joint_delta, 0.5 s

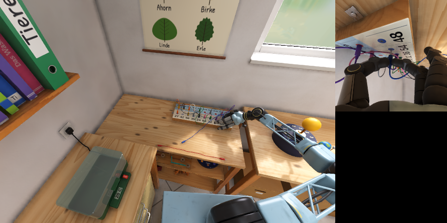R joints 75 95 78 91 122 -43 34, 795 -217 74, 45 57 -68, -80 60 -2, 4, tips 0 -16 159, 30 94 176, 0 11 161, -30 95 176. Torso joints 558. Base. Camera 21 207 931, 70 4 -72, 5 -100 0

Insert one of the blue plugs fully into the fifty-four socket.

R499505497496498502496496t500515490i500500500m500477485r500500500 B500500500
